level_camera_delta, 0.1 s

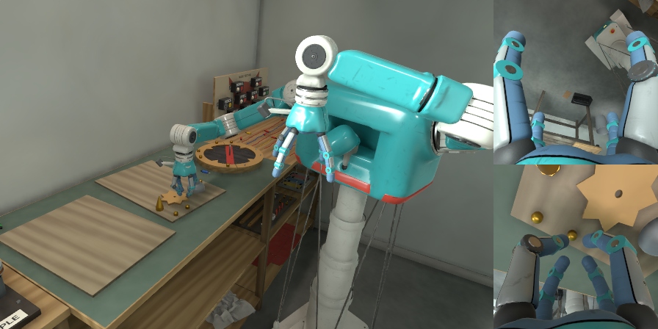R -186 577 1042, 1 100 2, 74 -2 68, 26, tips 0 -20 123, 20 0 123, 0 20 123, -20 0 123. L 131 262 617, 0 100 0, -65 0 76, 126, tips 0 73 123, 73 0 123, 0 -73 123, -73 0 123. Base. Camera 1504, 3 40 92, 100 -7 0

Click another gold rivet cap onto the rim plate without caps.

R483499459499501501499t500500500i500500500m500500500r500500500 L500500500 B500500500
